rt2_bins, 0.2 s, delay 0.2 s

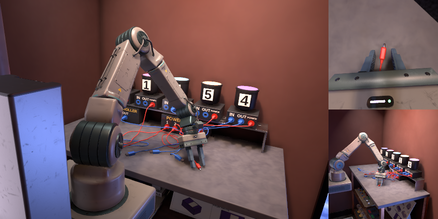R 440 -184 16, -35 -42 -84, -78 63 0, 36. Base. Camera -385 -375 502, 88 37 -30, 41 -91 6

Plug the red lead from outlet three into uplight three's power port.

0 128 128 128 128 128 128 255 128 128 128
